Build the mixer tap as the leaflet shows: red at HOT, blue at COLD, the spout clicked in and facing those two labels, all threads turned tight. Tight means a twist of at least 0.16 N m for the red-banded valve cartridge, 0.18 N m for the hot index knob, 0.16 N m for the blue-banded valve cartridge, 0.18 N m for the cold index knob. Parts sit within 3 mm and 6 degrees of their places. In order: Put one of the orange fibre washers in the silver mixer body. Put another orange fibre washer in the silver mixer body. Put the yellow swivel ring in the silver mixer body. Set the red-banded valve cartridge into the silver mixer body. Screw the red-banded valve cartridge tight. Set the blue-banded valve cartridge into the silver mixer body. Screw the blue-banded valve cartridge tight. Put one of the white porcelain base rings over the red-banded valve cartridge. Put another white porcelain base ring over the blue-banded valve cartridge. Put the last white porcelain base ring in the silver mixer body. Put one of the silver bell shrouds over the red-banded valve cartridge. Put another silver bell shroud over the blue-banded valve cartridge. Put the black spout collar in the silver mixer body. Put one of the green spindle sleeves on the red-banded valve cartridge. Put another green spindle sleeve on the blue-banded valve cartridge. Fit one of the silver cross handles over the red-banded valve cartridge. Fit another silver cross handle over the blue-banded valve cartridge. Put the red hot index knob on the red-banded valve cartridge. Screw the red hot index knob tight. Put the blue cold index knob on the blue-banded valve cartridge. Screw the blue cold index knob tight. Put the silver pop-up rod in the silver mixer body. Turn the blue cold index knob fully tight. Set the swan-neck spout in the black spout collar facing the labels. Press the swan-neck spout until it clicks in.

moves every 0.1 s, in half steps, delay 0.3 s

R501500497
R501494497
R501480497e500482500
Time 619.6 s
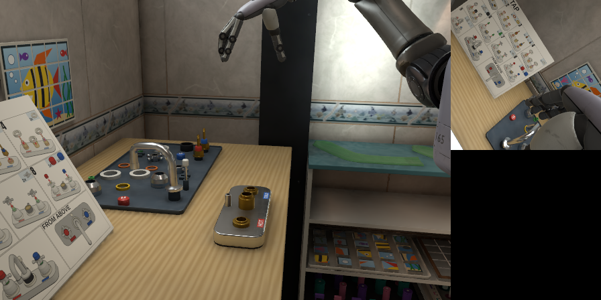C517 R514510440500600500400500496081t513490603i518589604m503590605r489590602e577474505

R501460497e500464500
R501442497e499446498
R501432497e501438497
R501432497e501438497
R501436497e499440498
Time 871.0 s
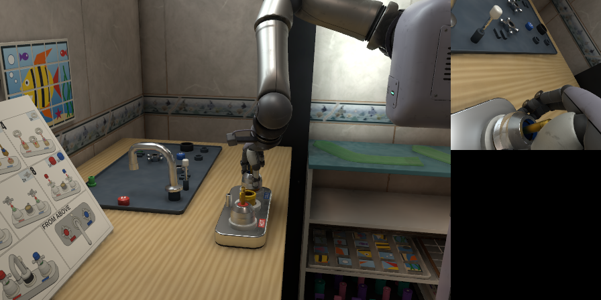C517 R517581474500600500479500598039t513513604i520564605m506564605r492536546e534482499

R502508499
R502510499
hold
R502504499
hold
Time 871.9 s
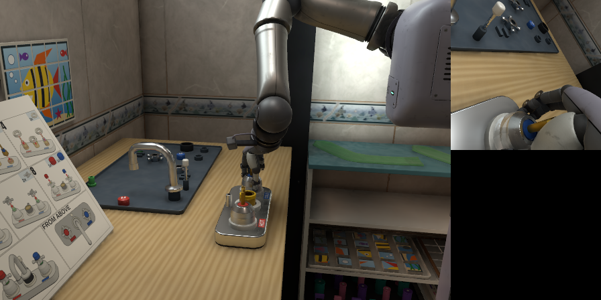C517 R517583474500600500479500598040t512512604i520564605m506565605r492536546e533483498

Rt500499500i500502500m500501500
Rt500498500i500503500m500503500
Rt500497500i500504500m500504500
Rt500493500i500507500m500507500r500499502
Rt500495500i500505500m500505500r500499504
Rr500499504
Rt501500500r500499505
Rt500501500r500499504
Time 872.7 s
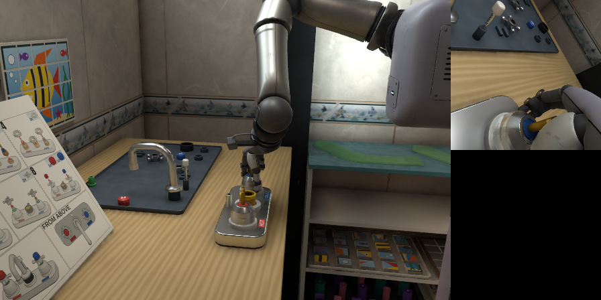C517 R517583474500600500479500598052t513506604i521571605m506571605r492536547e533483498

Rr500499504
hold
hold
hold
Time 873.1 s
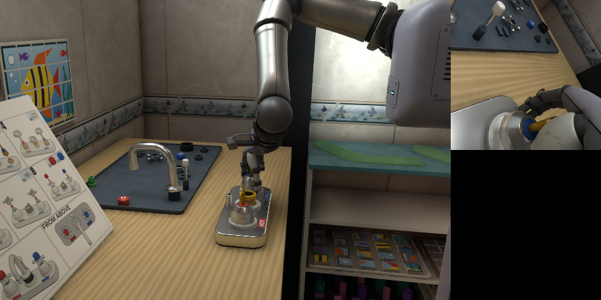C517 R517583474500600500479500598054t513506604i521572605m506572605r492534553e533483498

R501484497
R501456497
R499420498
R501386497
R493382517500496500500t500504500i499498500m499498500
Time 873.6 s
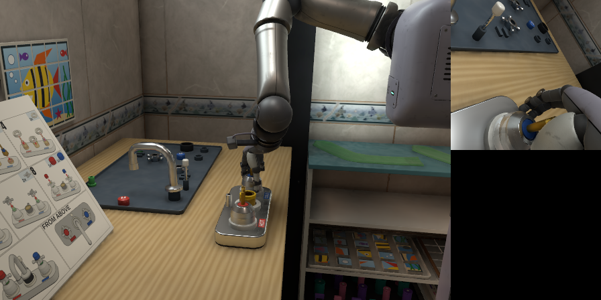C517 R517582474500600500479500598054t513506604i521572605m506572605r492534555e533483498

R478402550500490500500t500510500i499495500m499496500r500500499
R462436587500484500500t500504500i499497500m500498500r500500501e562462585
R449466614500480500500t500498500i500501500r500500501e562484594
R442484631500476500500i500502500m500501500
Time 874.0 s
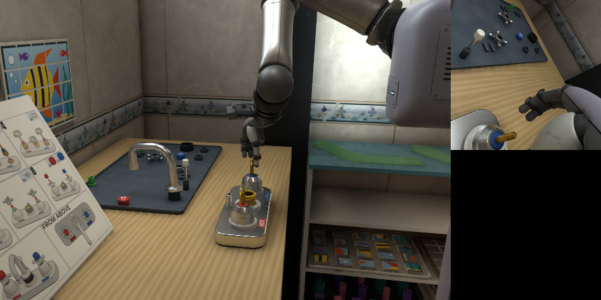C517 R516566475500600500478500597051t513508604i520571605m505571605r492534555e539473502

R439494638500474500500
R437496639501474502500
R439496638501474502500
R439496640503474501500
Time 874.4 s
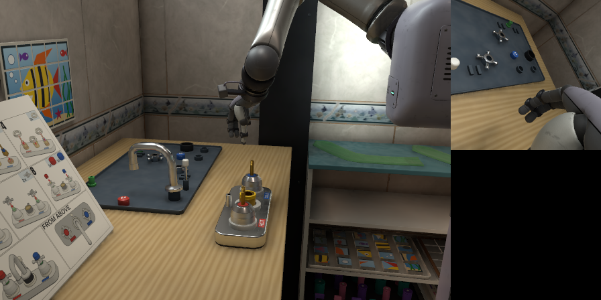C517 R508560493500600500467501594049t513509604i520570605m505570605r492534556e548468516

R439498640503472501500
R438500640503472501500
R437502639501472502500
R437504639500474500500
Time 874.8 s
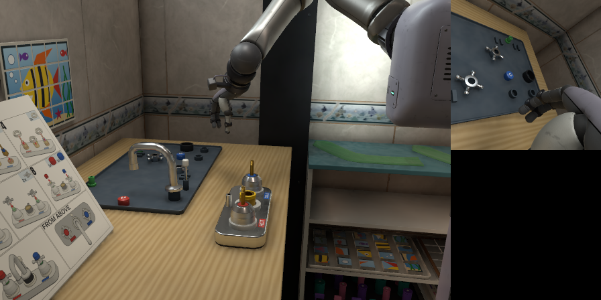C517 R498560515500600500454500589050t513508604i520570605m505570605r492534556e558470528

R439508638500474500500
R439512638503474501500
R439518638503474501500
R439530635501474502500
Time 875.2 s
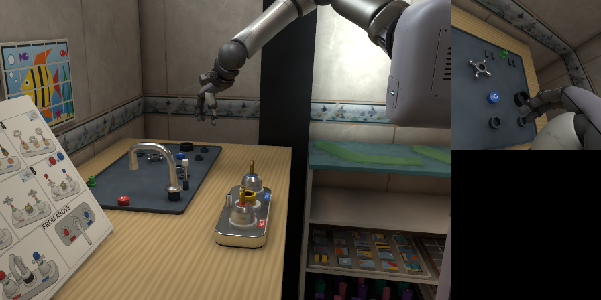C517 R488560537500600499441501581050t513508604i520570605m505570605r492534556e563474535

R441544630501474502500
R448560613501474502500
R459574586501476502500
R473578557501482502500
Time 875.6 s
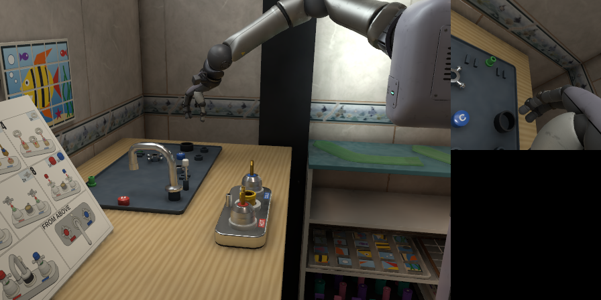C517 R479564559501600499431501572050t513508604i520570605m505570605r492534556e562482537

R486572530501488502500
R495554512
hold
hold
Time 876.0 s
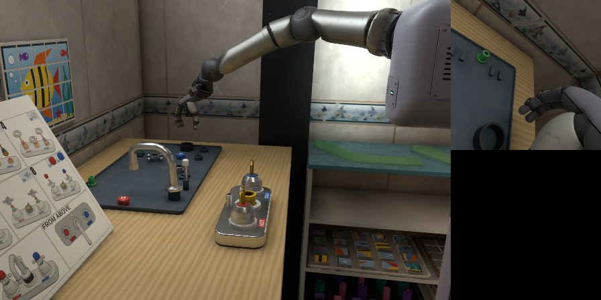C517 R472575573501600500422501563050t513508604i520570605m505571605r492534556e555497536

R501502497
hold
hold
R501514497
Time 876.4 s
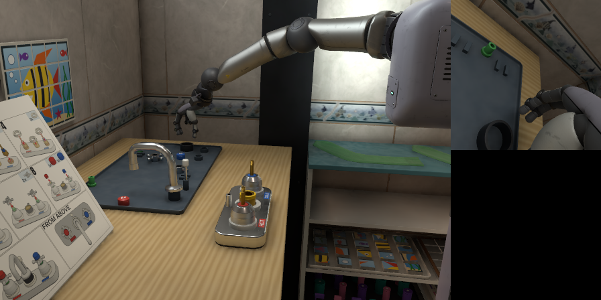C517 R472580574500600500421500561050t513508604i520570605m505571605r492534556e553504535

R499530498
R499540498
R499540498
R501530497
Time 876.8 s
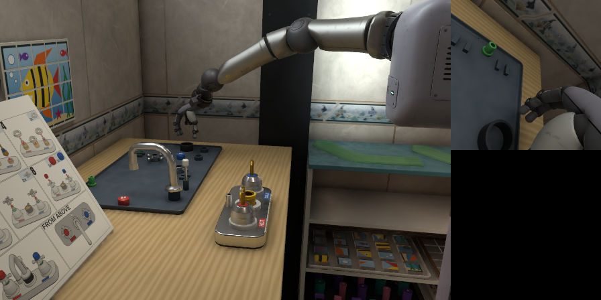C517 R472582574500600500421500562050t513508604i520570605m505571605r492534556e553504535

R501522497
R501514497
R501510497t500505500i500495500m500496500
Rt500511500i500489500m500489500
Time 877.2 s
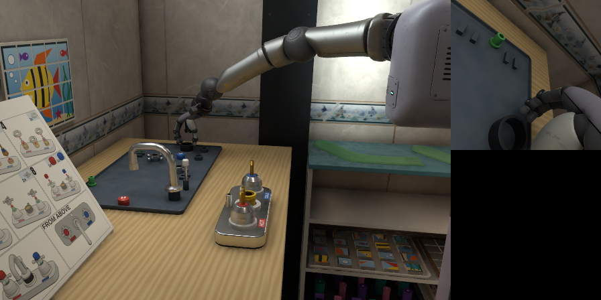C517 R471588574500600500421500562050t513508604i520570605m505571605r492534556e551510533

Rt500506500i500497500m500498500r500500499
Rt501512499i500496500m500496499r500500498
Rt501518496i499493499m500494498r500500497
Rt501518496i499491499m500492498
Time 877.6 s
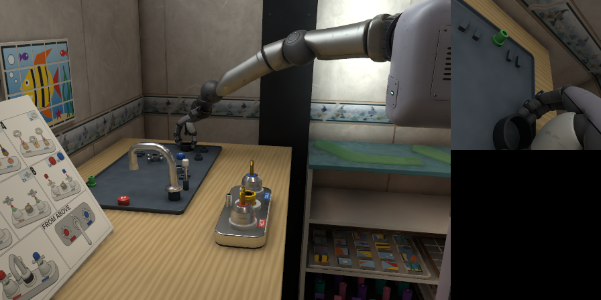C517 R471590574500600500421500562039t513513605i520564605m505564605r492534556e551512532

Rt501519496i499488498m500489498r500500498
Ri499487498m500489497r500500498
Rr500500498
Rr500500498
hold
Rt502520495i499489498m500491498r500500498
R503494496
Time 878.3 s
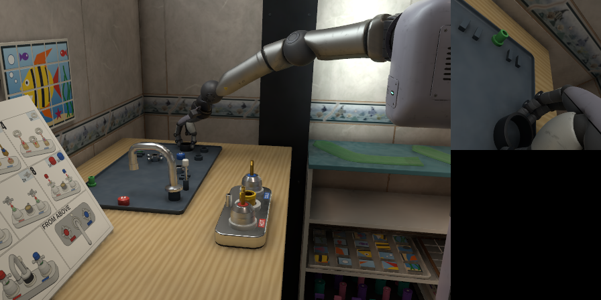C517 R471590574500600500421500562036t512515605i520564605m505564605r492534551e551512532

R503472496
R504444491r500501498
R509412473500504500500
R519394450500508500500
R531398421500510500500
R541410400500512500500r499501500
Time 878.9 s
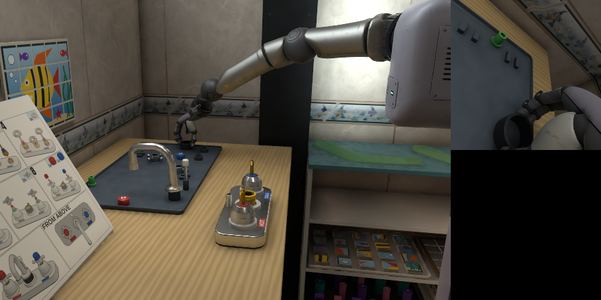C517 R471587574500600500421500562036t512516604i521564605m505564605r492534548e552509533

R545432382500510500500
R547448374500510500500
R548462367500510500500
R549470364500512500500
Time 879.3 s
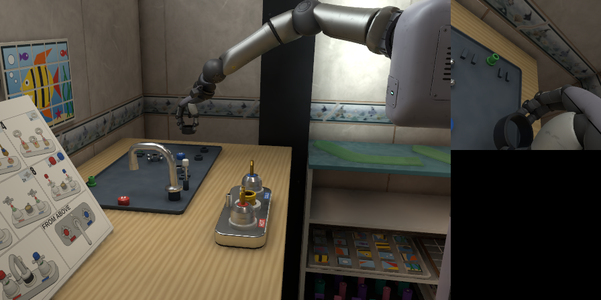C517 R475572564500600500424500565036t512516604i521564605m505564605r492535547e557491537

R550476361500512500500
R550482361500510500500
R550486361500510500500e487472475
R550492361500510500500
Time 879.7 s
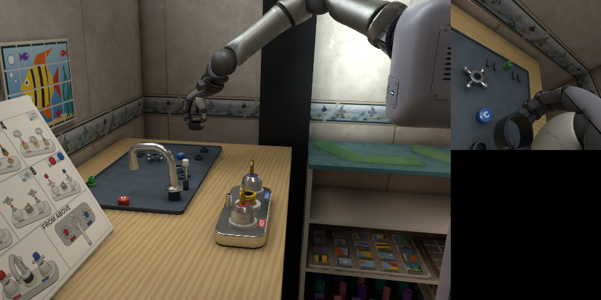C517 R482565545500600500428500569036t512516604i521564605m505564605r491536547e562479536

R550496361499510498500
R550496361499510498500
R550498361499510498500
R550498361500510500500
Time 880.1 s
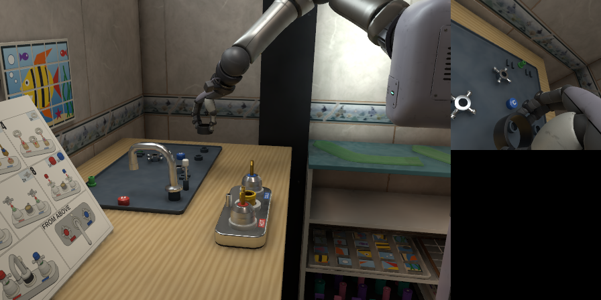C517 R489563523499600500432499573036t512516604i521564605m505564605r491536547e560473532

R550500361500510500500
R550500361500510500500t503520496i498489498
R550500361500510500500e444502419
R550500361500510500500
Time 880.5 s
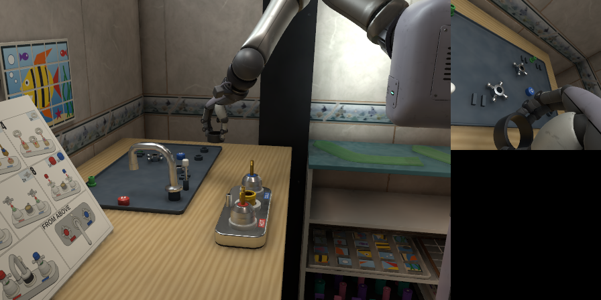C517 R497562502500600500436500577036t512516604i521564605m505564605r491536547e554470524

R551500363499512498500
R549502364499512498500
R546504375499510498500
R540506391500508500500
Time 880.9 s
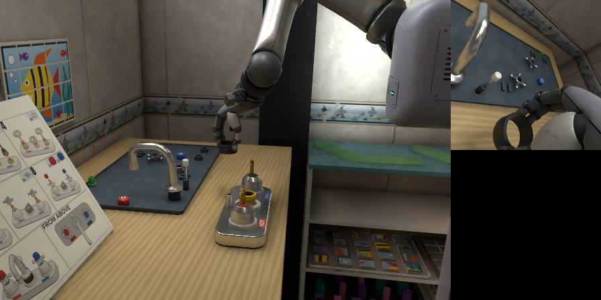C517 R505563480499600500441499581036t514515605i520564605m505564605r491536547e545469511

R529516422
R518524452
R510522479
R503514492
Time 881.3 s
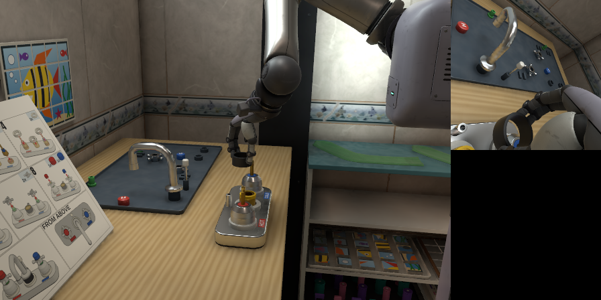C517 R512563460500600500446500584036t514515605i520564605m505564605r491536547e538471496

Rt500520495
hold
hold
hold
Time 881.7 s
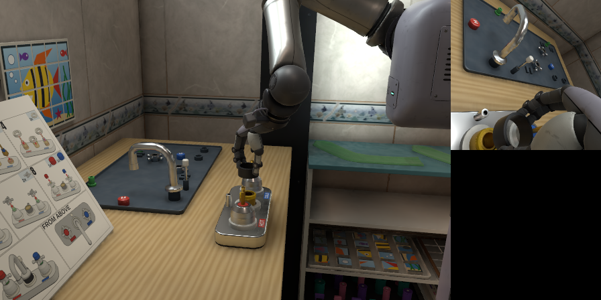C517 R514566454500600500447500584036t514515605i520564605m505564605r491536547e535474490

R502518499
R502536499
R502546499
R502544499
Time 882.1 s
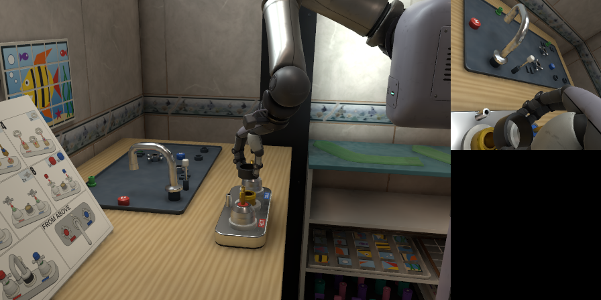C517 R514567454500600500446500584036t513515605i520564605m505564605r491536547e535474490

R502534499
R502524499
R500514500
R498508501
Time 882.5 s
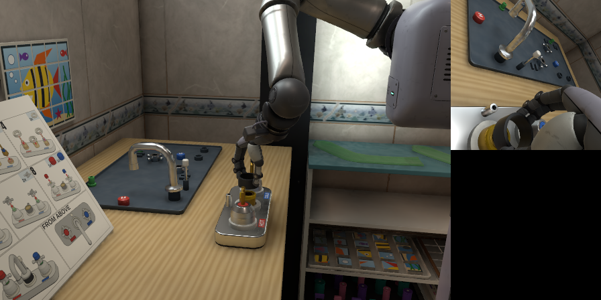C517 R514573454500600500446500584036t513515605i520564605m505564605r491536547e533478488

hold
R498502496
R502502495
R506500495
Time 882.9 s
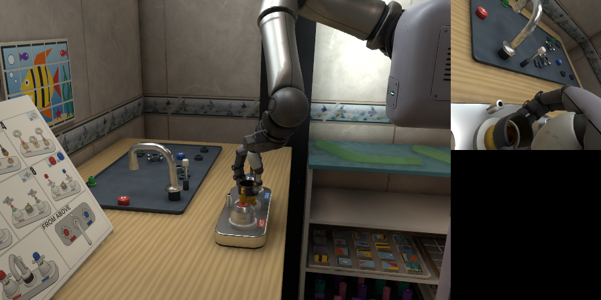C517 R514576454500600500446500584036t513515605i520564605m505564605r491536547e532480487

R506500499
R506500503
R502500504
R497500504
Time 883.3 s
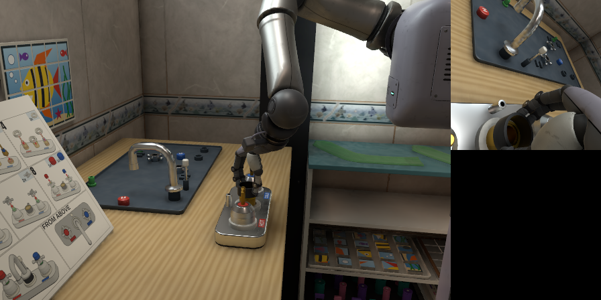C517 R514577454500600500446500584036t513515605i520564605m505564605r491536547e532480486

R498500501
R499502498
hold
hold
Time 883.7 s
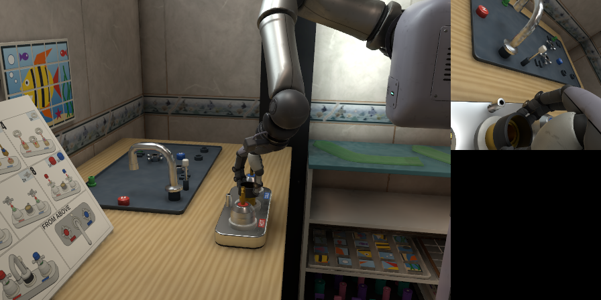C517 R514577454500600500446500584036t513515605i520564605m505564605r491536547e532480487

hold
hold
R502508499
R502518499
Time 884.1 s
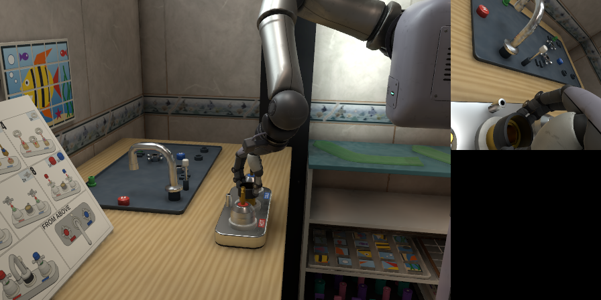C517 R514577454500600500446500584036t513515605i520564605m505564605r491536547e532481486

R502522499
R501520497
R502516499
R502510499
R502506499
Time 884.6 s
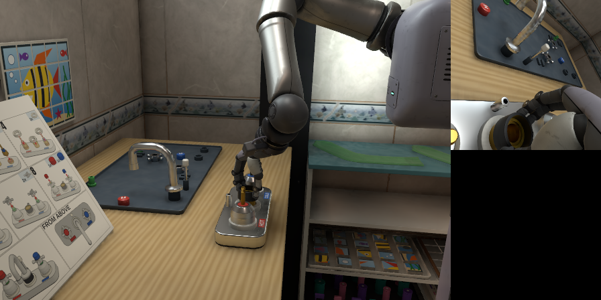C517 R514579454500600500447500584036t513515605i520564605m505564605r491536547e532482486

hold
hold
hold
Rt501510498i499494499m500496499
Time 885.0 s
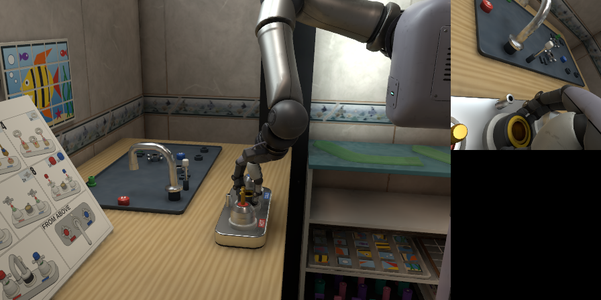C517 R514582454500600500446500584036t513515605i520564605m505564605r491536547e531484485

Rt500499500i500499500m500499500
Rt500499500i500501500m500501500
Rt500498500i500503500m500503500
Rt500497500i500504500m500504500
Rt500494500i500506500m500506500r500499502
Rt500495500i500503500m500504500r500499504
Rt500497500m500502500r500499504
Rr501499505
